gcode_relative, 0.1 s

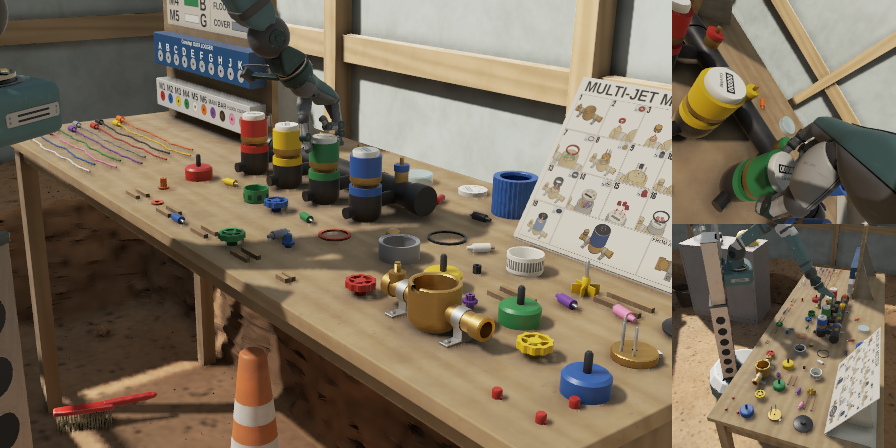R 554 -359 118, -7 -18 -98, 93 -38 0, 45, tips 16 6 124, 15 88 126, 6 44 74. Base. Camera -943 -1023 504, 87 37 -32, 39 -92 1

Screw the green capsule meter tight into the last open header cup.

G91 G1 X0.0 Y0.0 Z0.0 A0.0 B0.0 C0.0 S40.4
M100 (thumb) -0.3 5.7 1.0
M100 (index) 0.0 -4.2 0.0
